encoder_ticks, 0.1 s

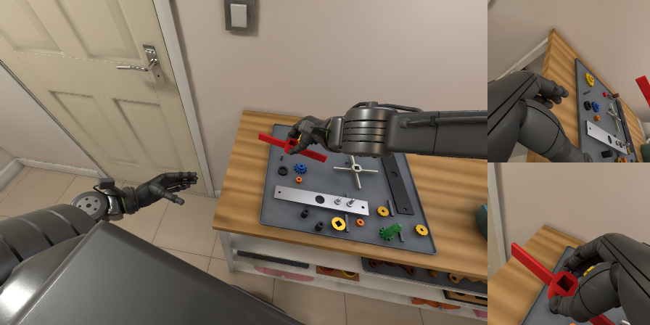R joints 109 24 -117 116 53 -40 108, 468 63 203, -11 41 -91, 97 26 0, 22, tips 14 21 104, 21 56 105, 6 57 105, -8 37 47, -18 35 43. L joints -43 13 36 128 103 -59 30, 299 266 126, 29 -96 -3, -89 -29 36, 81, tips 13 10 103, 18 -89 104, 3 -90 105, -11 -90 102, -24 -88 86. Torso joints 780. Base. Camera 118 32 590, 54 24 -81, 41 -91 0
3293,2322,717,3369,2654,1596,3282,22,14,21,104,21,56,105,6,57,105,-8,37,47,-18,35,43,1555,2191,2463,3505,3221,1378,2390,81,13,10,103,18,-89,104,3,-90,105,-11,-90,102,-24,-88,86,780,0,0,2048

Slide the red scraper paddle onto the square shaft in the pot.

3293,2324,716,3369,2654,1597,3281,8,17,47,94,18,43,101,5,43,100,-8,37,47,-18,35,43,1555,2191,2462,3506,3220,1379,2391,81,13,10,103,18,-89,104,3,-90,105,-11,-90,102,-24,-88,86,780,4,-39,2056
